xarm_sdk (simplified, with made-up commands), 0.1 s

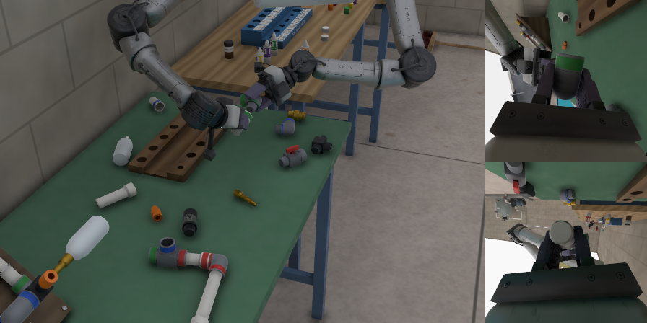R 415 -237 963, -60 58 -55, -56 -80 -22, 24. L 328 -187 978, 43 -83 -34, -10 34 -94, 34. Base. Camera 1818 -355 1730, -84 7 -53, 10 99 -3
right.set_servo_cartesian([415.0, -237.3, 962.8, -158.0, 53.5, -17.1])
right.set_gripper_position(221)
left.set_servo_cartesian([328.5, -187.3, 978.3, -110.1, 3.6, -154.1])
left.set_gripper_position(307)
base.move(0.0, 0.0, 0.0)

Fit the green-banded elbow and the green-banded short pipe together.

right.set_servo_cartesian([408.0, -232.6, 964.8, -158.2, 53.5, -17.2])
right.set_gripper_position(0)
left.set_servo_cartesian([328.4, -187.1, 978.7, -110.1, 3.5, -154.0])
left.set_gripper_position(0)
base.move(0.2, -0.1, 0.0)
